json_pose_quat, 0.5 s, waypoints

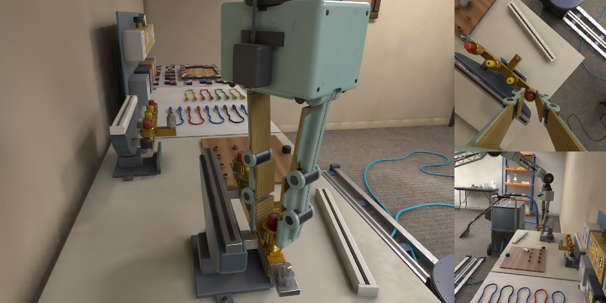R 1005 340 150, 0 0 -100, -54 84 0, 30. Base. Camera 1117 659 379, -15 -91 -39, -99 16 1
{"arm": {"position": [1.005, 0.340, 0.150], "rotation": [0.001, 0.279, -0.960, 0.001], "gripper": 0.030}, "base": [0.000, 0.000, 0.000]}

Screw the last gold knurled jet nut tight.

{"arm": {"position": [1.006, 0.340, 0.150], "rotation": [0.001, 0.271, -0.963, 0.000], "gripper": 0.045}}
